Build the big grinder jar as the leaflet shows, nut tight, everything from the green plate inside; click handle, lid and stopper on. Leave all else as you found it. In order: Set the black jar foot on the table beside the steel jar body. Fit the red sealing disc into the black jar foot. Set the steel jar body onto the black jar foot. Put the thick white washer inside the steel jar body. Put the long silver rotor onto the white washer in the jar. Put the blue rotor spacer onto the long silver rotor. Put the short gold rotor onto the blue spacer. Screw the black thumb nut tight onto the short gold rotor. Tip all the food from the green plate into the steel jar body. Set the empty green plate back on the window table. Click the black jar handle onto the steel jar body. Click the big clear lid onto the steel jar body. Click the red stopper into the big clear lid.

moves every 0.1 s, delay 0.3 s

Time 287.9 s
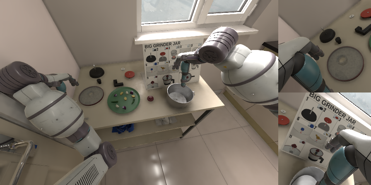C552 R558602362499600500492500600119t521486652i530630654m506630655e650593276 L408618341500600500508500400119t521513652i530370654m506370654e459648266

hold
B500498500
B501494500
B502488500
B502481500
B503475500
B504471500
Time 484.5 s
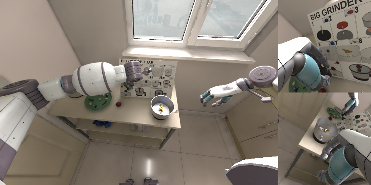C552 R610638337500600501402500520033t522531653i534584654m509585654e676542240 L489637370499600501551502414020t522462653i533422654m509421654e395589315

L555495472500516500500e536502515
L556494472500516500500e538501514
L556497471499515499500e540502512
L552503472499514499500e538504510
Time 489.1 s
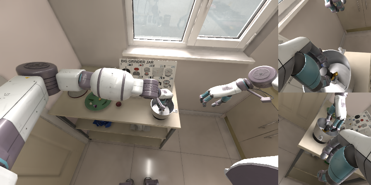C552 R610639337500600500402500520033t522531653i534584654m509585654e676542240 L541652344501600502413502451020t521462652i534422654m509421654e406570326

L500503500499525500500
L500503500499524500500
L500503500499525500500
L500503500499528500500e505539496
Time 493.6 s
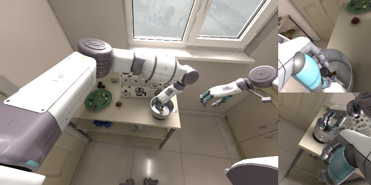C552 R610639337499600501402499520033t522531653i534584654m509585654e676541240 L541652345507599509568488572029t521467653i534418654m510417654e457563337

L502501497505445498500
L503499500502445499500e470504497
L503500501500446499500
L502500501499447499500m500501500e472499496
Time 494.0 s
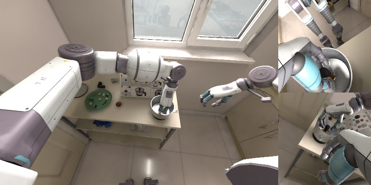C552 R610639337500600501402499520033t522531653i534584654m509585654e676542240 L541652345497597526493474596036t521470653i534414654m510413654e441566336

L501501500499450499500
L501499501500453499500
L502500500500456499500e479493497
L501500501500458499500
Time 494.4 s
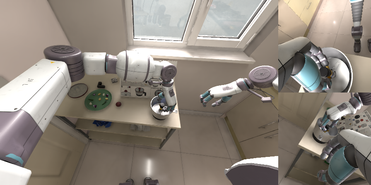C552 R610639337499600501402499520033t522531653i534584654m509585654e676542240 L541652345479596516427473563035t521470653i534414654m509414654e431565335

L501500501501459499500
L500500501501459499500e488494498
L500500501500459499500
L500500502500459499500
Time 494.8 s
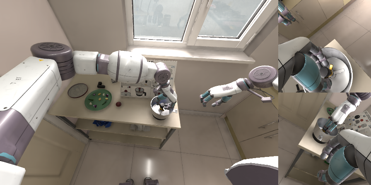C552 R610639337500600501402499520033t522531653i534584654m509585654e676542240 L541652345473596501404473506035t521470653i534414654m509414654e424563334

L500500501501459500500e497507498
L500500501501458501500
L500500501501456500500e505512499
L499501500500453500500
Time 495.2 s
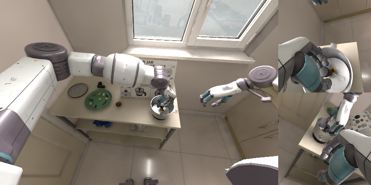C552 R610639337500600501402499520033t522531653i534584654m509585654e676542240 L541652345478596485418474449035t521470653i534414654m509414654e421563333

L499499500500450501500e514517500
L499500500501448501500
L499500501501446502500e524520500
L499501500500445502500
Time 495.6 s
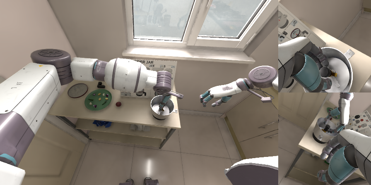C552 R610639337500600501402500520033t522531653i534584654m509585654e676542240 L541652345493596474471473408035t521470653i534414654m509414654e424570332

L499500499500445502500e528525498
L499501497500446502500
L499500498500447502500e527525495
L499501498500454502500e523504501
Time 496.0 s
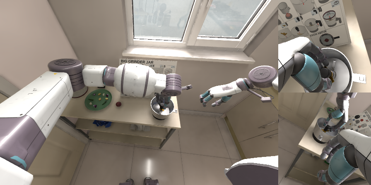C552 R610639337500600500402500520033t522531653i534584654m509585654e676542240 L541652345514596477548473417035t521470653i534414654m509414654e433581332

L499500499500465502500e518493504
L500500499500481502500
L500501499499494501500
L500500500
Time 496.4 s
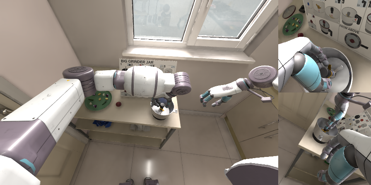C552 R610639337500600501402500520033t522531653i534584654m509585654e676542240 L541652345525596491590474465035t521470653i534414654m509414654e441585331

hold
Lt500499500i500501500m500502500
L499500500t500496500i500504500m500505500
L498500500500501500500
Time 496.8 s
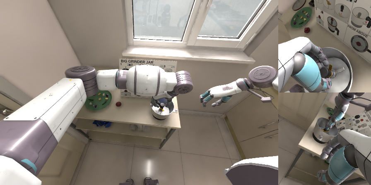C552 R610639337500600501402499520033t522531653i534584654m509585654e676542240 L541652345525597491592474470035t521470653i534414654m509414654e443586331

L498500501500502500500t500497500i500504500m500505500
L499501501500505500500t500501500i500504500
L500501501500513500500i500501500m499500500
L501501501500523500500t501494499i500501500m499502499e492484505
L502501501500538499500t501487497i499503499m500504498
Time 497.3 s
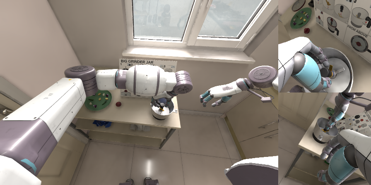C552 R610639337500600501402499520033t522531653i534584654m509585654e676542240 L540652345524597491591474468028t521467653i534419654m509420655e442585331

L502502502501552499500t501486497i499505499m500506498e480471506
L502501502501558499500t500486497m500507498
L502501501500558499500i500504499e475472503
L502501500500557499500t500485496i500505498m500508497
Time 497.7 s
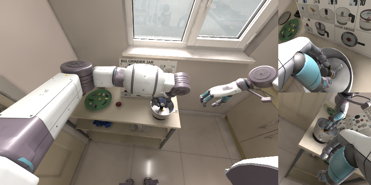C552 R610639337499600501402499520033t522531653i534584654m509585654e676542240 L541652345518597481568474432024t522465652i533421654m509421654e436576333

L502501500500556499500i499506498e477478499
L502501499499553499500
L502501499499551498500e484483499
L501501499499548498500
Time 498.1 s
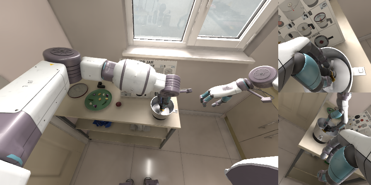C552 R610639337500600501402499520033t522531653i534584654m509585654e676542240 L541652345497597474492474404022t523464653i534421654m509422654e428564334

L501501498499544498500e493486500
L501501498499542499500e501479502
L500501498499540499500
L500502498499538499500t498486497e504491502
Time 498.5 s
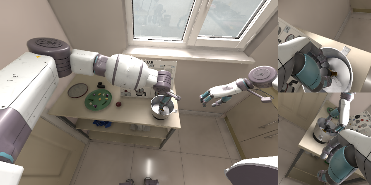C552 R610639337500600501402499520033t522531653i534584654m509585654e676542240 L541652345480596483429474435022t523464653i533421654m509422654e424557334

L500502498499537499500
L499501498499538500500
L499502498499538500500
L500502498499538500500e503538496
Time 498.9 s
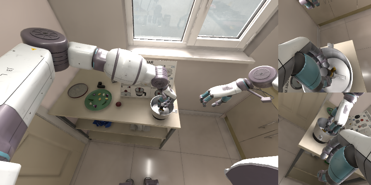C552 R610639337500600501402499520033t522531653i534584654m509585654e676542240 L541652345474597497404474486022t523464653i533421654m509422654e426552335

L499502498499542500500e504555493
L498502498499546500500e511552493
L498502498500549501500e520533497
L498502499500553501500
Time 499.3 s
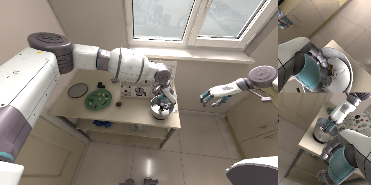C552 R610639337500600501402499520033t522531653i534584654m509585654e676542240 L541653345477597512413474541022t522464653i533421654m509421654e427566334

L497502499500555501500
L497502500500557501500e530492505
L497502500500558502500
L497502501500558502500e527486505
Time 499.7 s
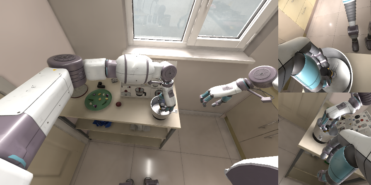C552 R610639337500600501402500520033t522531653i534584654m509585654e676542240 L541652344492597525466474590022t522464653i533421654m509421654e436574334

L497502501500558501500
L497502502500558501500e518482505
L498502502501555501500
L498502502501547501500
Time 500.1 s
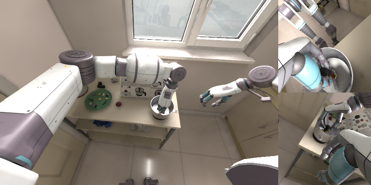C552 R610639337500600500402500520033t522531653i534584654m509585654e676542240 L541653345514596522547474584022t522464653i533422654m509421654e446568336

L499501502501535501500
L499501501500518501500
Le503495500
hold
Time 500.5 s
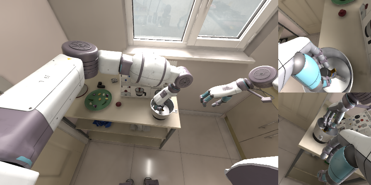C552 R610639337500600501402499520033t522531653i534584654m509585654e676542240 L540652345525596507592474529022t521465653i533422654m509422654e449562337

hold
L499502499e502496501
Lt499485496i500504499m500507498e506484502
Le510474502
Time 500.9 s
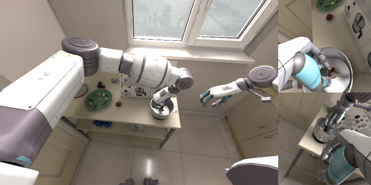C552 R610639337500600501402499520033t522531653i534584654m509585654e676542240 L540653345525597505594474520022t521465653i533422654m509422654e449560338

Le512471502
Le513471501
Le514471500
L499502500e511479500
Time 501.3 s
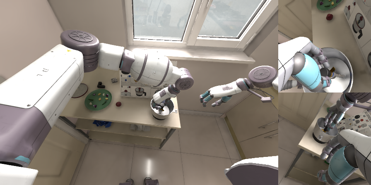C552 R610639337500600501402499520033t522531653i534584654m509585654e676542240 L541653345525597505594474520023t521465653i534422654m509422654e453550338

hold
hold
hold
hold
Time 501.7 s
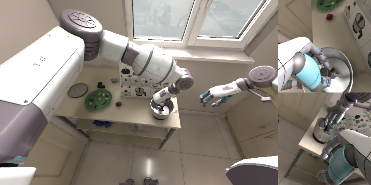C552 R610639337500600500402499520033t522531653i534584654m509585654e676542240 L541652345526597505594474520022t521465653i534422654m509422654e457542338

L500501500t500486496i499503499m499506498e498505500
L500500500500498500500t500494499i500501500m500503500e496511500
L500500499500493500500t500501500i500499500m501500500e493519500
L501500499501487500500m501500500e489528500
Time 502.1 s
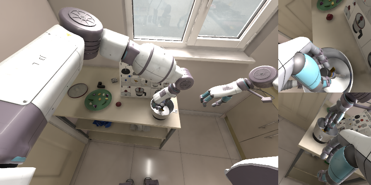C552 R610638337500600501402499520033t522531653i534584654m509585654e676541240 L541652345525597505594474520022t521465653i534422654m509422654e457542338

L501500499501473500500t500501500m500499500e488533499
L501500499500459500500i500499500
L502500499500450500500t500502500i500497500m500498499e489518498
L503501498500445500500t500504500i500496500m500496499
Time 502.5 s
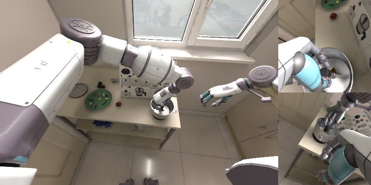C552 R610639337500600501402500520033t522531653i534584654m509585654e676542240 L541652344524597509590474534026t521467653i534421654m510420655e453553338

L503501498500443500500t500503500e482513498
L503501499499442499500
L502499500499442499500i500498500m500498500e474507497
L502500500499442499500t501500500
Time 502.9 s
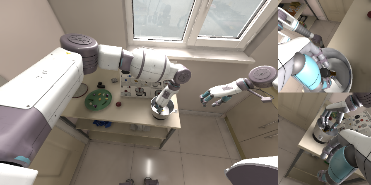C552 R610639337500600501402499520033t522531653i534584654m509585654e676542240 L541652345511597524542474587032t521469653i534418654m510416654e447560337

L502499500500445499500i500498501e472498497
L502501500500448499500
L502499501500450499500e476492498
L502499501499454499500
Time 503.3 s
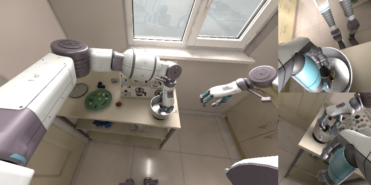C552 R610639337500600501402499520033t522531653i534584654m509585654e676542240 L541652345489596524461473588035t521470653i534416654m509414654e436562336

L501499501500458499500e483488498
L501500501500460499500
L501499501500461499500e492477500
L500501500500462499500
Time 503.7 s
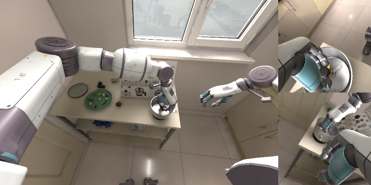C552 R610639337500600501402499520033t522531653i534584654m509585654e676542240 L541652345475596511413473541036t521470653i534415655m509414654e428558335

L500499501501463499500e496485500
L500501500500464499500
L500499501500464500500
L499500501500462500500
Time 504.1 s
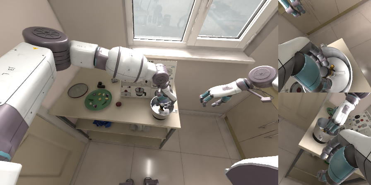C552 R610639337500600501402499520033t522531653i534584654m509585654e676542240 L541652345474596496405473486036t521470653i534415655m509414654e425551335

L500500502501459500500e502509500
L500500501501457501500
L500500500500454501500e510514501
L499501500500450501500
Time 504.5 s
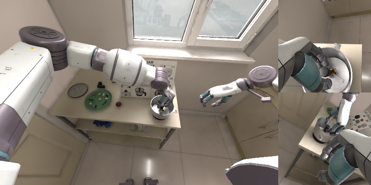C552 R610639337500600501402499520033t522531653i534584654m509585654e676542240 L541652345481596482427474437036t521470653i534415655m509414654e424553335

L498500500501447501500e519518502
L498500500501445501500
L498501499500444502500e525522500
L498501499499443502500
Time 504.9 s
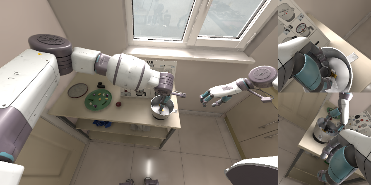C552 R610639337500600501402500520033t522531653i534584654m509585654e676542240 L541652345497596473487473404036t521470653i534415655m509414654e429561335

L500500498500447502500e524524498
L499502497499455502500
L500500498499469502500
hold
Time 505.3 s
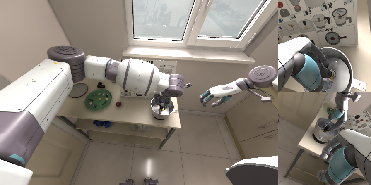C552 R610639337500600501402500520033t522531653i534584654m509585654e676542240 L541652345518596480563473427036t521470653i534415655m509414654e438572335

L500500499500497501500
hold
hold
L499501500500501500500t500496500i500504500m500503501
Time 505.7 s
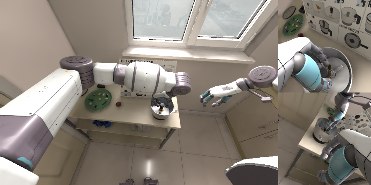C552 R610639337500600501402499520033t522531653i534584654m509585654e676542240 L541652345523597488585474455036t521470653i534415655m509414654e441576334

L499501500500502500500t500494500i500506500m500504501
L499501500500502500500i500506500m500505500
L500500500500504500500t500499500m500506500e499494502
L500500501500512500500t500496499i499502499m499502499
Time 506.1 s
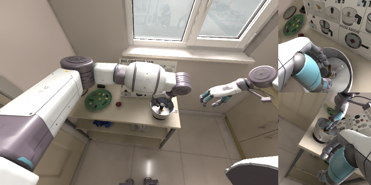C552 R610639337500600501402499520033t522531653i534584654m509585654e676542240 L541652345523597488585474454032t522468653i534417655m509415655e441576334

L500501501500522500500t500491497i499504498m499503498
L501502501500536500500t501488497e488482502
L502501502500549500500t500488497i499505499m500503499
L502501501500555499500t500487497m500504499e478474502
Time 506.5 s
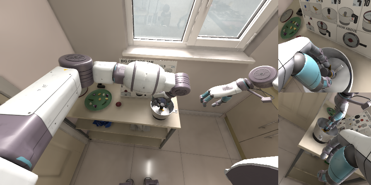C552 R610639337500600501402499520033t522531653i534584654m509585654e676542240 L541652345521597485578474443025t522466653i534421655m509420654e439573335

L502501501500556499500t501486496i499506498m500505498
L502501500500556499500e478479500
L502501500499555499500t500485496i499508498m500506498
L501501499499551499500e483483498
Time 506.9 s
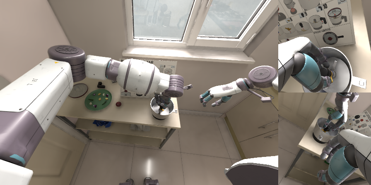C552 R610639337500600501402499520033t522531653i534584654m509585654e676542240 L541653345505597475521474406023t522464653i533421654m509420654e432562336

L501501499499548498500
L501501499500546498500e492485499
L501501499500542499500
L500501499499539499500e505480502
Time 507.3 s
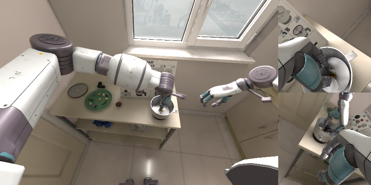C552 R610639337500600501402499520033t522531653i534584654m509585654e676542240 L541653345485596478448473419023t522464652i534421654m509420654e426554335

L500501499499538499500
L500502498499537500500
L500501498499536500500
L500501498499537500500e501523499
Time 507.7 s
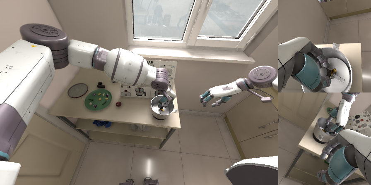C552 R610639337500600501402499520033t522531653i534584654m509585654e676542240 L541653345476597491410474466023t522464652i534421654m509420654e427547336

L500501498499538500500e498541497
L500501498499539500500e499553494
L499501498499541500500e505553493
L499501498500545500500e513546494
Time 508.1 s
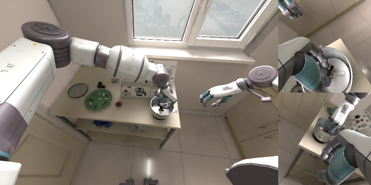C552 R610639337500600501402499520033t522531653i534584654m509585654e676542240 L541653344474597506405474519023t521464652i534421654m509421654e427556335

L499501498500550501500
L498501498500553501500
L498501499500555501500
L497501499500556501500
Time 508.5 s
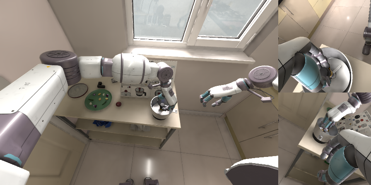C552 R610639337500600501402500520033t522531653i534584654m509585654e676542240 L541653344484597519436475572022t521464652i533422654m509421654e431574333

L497501500501557501500e528488505
L498501500501557501500
L498501501501556501500e522483505
L498501501501556501500
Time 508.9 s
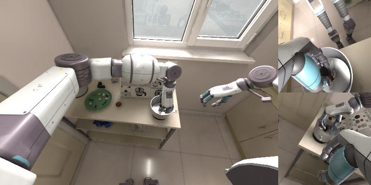C552 R610639337500600501402500520033t522531653i534584654m509585654e676542240 L541653344504597525510474596022t521464652i533422654m509421654e442572335

L498501502501554501500e513481504
L498501502501546501500
L499501501501534501500
L499501500501517501500
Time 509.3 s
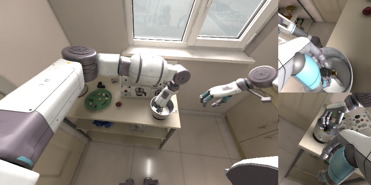C552 R610639337500600500402499520033t522531653i534584654m509585654e676542240 L540653345522596514578473556022t521464653i533422654m509421654e448564337

hold
hold
L499501499500500500500e502493501
Le506481502
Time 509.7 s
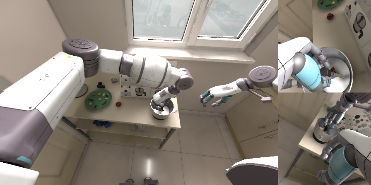C552 R610639337500600501402499520033t522531653i534584654m509585654e676542240 L541653345525597505594474520022t521464653i533422654m509421653e449561337

Le509473502
Le511470502
Le512469501
Le514470500
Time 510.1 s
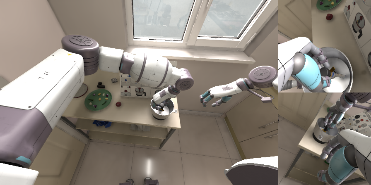C552 R610639337500600501402499520033t522531653i534584654m509585654e676542240 L541653345525597505594474520022t521465653i533422654m509421653e452554338

Le510479500
L498501500
hold
Lt500485496i499506498m500504499
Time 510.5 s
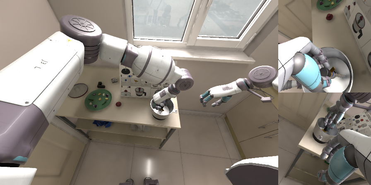C552 R610639337500600501402499520033t522531653i534584654m509585654e676542240 L541653345525597505594474520022t521465653i533422654m509421653e457543338

hold
hold
L500501499500499500500t500491498i500504499m500503499
L500500499500498500500t500498500i500501500m500501500e496510500
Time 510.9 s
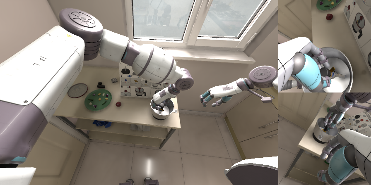C552 R610638337500600501402499520033t522531653i534584654m509585654e676541240 L541653345525597505594474520023t521465653i533422654m509421654e457542338

L500499499500494500500t500501500i500499500m500499500e492520500
L501499499500487500500e489529500
L501499499500473500500t500501500i499499500m500499500e488533499
L501500498500459500500m500499500
L502500498501451500500t500504500i500497500m500497500e489518498
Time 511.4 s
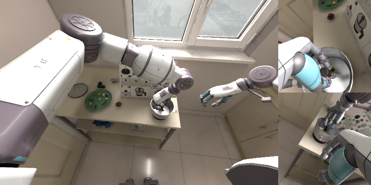C552 R610639337500600501402499520033t522531653i534584654m509585654e676542240 L541653345525597507593474526026t521467653i534421654m509420654e454550338

L502500498500446500500t500503500i500496500m500497500
L503500498499443500500t500501500m500497499e482513498
L502501500499443500500i500498500m500499500
L502500500500443500500t501500500i500498500m500499500e474507497
